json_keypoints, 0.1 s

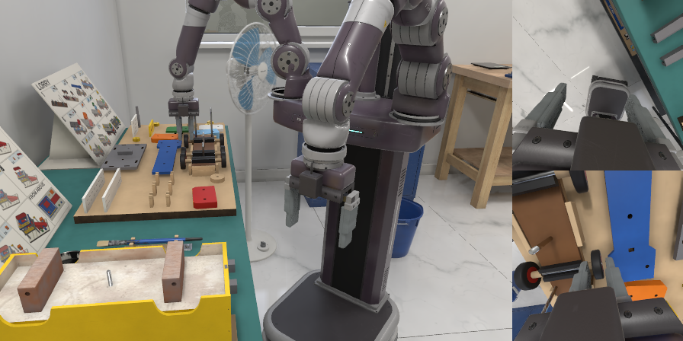R 215 -492 71, 0 0 -100, 70 -71 0, 26. L 524 184 125, 0 0 -100, 0 -100 0, 94. Base. Camera 1049 458 483, -72 -57 -40, -62 79 1
{"right": {"points": [215.2, -492.5, 190.7, 199.1, -476.0, 70.7, 231.5, -508.6, 70.7]}, "left": {"points": [523.9, 183.8, 244.6, 523.6, 126.9, 124.6, 523.6, 240.9, 124.7]}, "base": [0.0, 0.0, 0.000]}

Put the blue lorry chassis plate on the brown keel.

{"right": {"points": [215.7, -492.6, 201.5, 199.9, -476.3, 81.5, 232.2, -508.9, 81.5]}, "left": {"points": [523.7, 183.9, 244.6, 523.6, 126.9, 124.6, 523.6, 240.9, 124.6]}, "base": [0.0, -0.1, 0.001]}
